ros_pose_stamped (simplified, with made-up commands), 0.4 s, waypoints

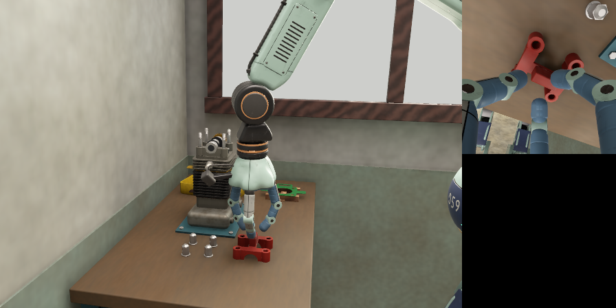R 495 9 62, -3 -4 -100, -17 -98 4, 28, tips 0 -22 147, 19 11 147, -19 11 146. Base. Camera 520 792 411, 2 -97 -25, -100 -3 1
pose: {position: {x: 0.4947, y: 0.0087, z: 0.0623}, orientation: {x: 0.996, y: -0.088, z: -0.013, w: 0.019}}
gripper: {position: 0.0277}
thumb: {thumb_x: 0.0000, thumb_y: -0.0218, thumb_z: 0.1466}
index: {index_x: 0.0189, index_y: 0.0110, index_z: 0.1468}
middle: {middle_x: -0.0186, middle_y: 0.0113, middle_z: 0.1464}
base: {forward: 0.0000, left: 0.0000, turn_left: 0.000}

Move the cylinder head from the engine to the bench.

pose: {position: {x: 0.4950, y: 0.0071, z: 0.0701}, orientation: {x: 0.996, y: -0.088, z: -0.011, w: 0.016}}
gripper: {position: 0.0313}
thumb: {thumb_x: 0.0000, thumb_y: -0.0278, thumb_z: 0.1467}
index: {index_x: 0.0239, index_y: 0.0140, index_z: 0.1468}
middle: {middle_x: -0.0236, middle_y: 0.0139, middle_z: 0.1464}
